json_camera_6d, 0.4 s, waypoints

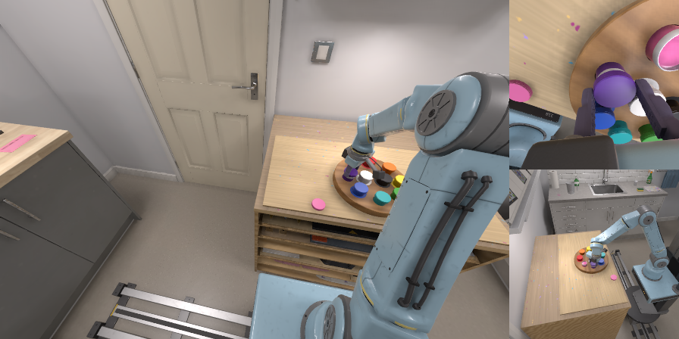R 344 13 679, 0 69 73, 83 -41 39, 45. Base. Camera 583, 0 -69 -73
{"arm": {"position": [0.344, 0.013, 0.679], "rotation": [-0.564, -0.600, 0.568, 0.826, -0.411, 0.387], "gripper": 0.045}, "base": [0.000, 0.000, 0.000]}

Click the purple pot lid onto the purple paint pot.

{"arm": {"position": [0.344, 0.023, 0.690], "rotation": [-0.563, -0.601, 0.567, 0.826, -0.411, 0.385], "gripper": 0.036}, "base": [0.000, 0.000, 0.000]}
